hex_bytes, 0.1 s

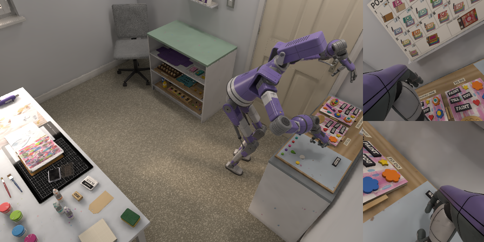R 935 1373 1110, 0 100 0, 88 0 -47, 23, tips 17 20 107, 17 73 108, 7 44 74, -10 40 66. L 1086 1041 1419, 0 100 0, -84 0 54, 96, tips 15 12 123, 21 -106 124, 4 -106 125, -13 -107 122. Base. Camera 1440, 1 72 70, 100 -1 0

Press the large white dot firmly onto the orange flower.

6F075C8027E57FA7B7C26800800800800800800800800800800800800800800800800800800000800800800800800800800800800800800800800800800
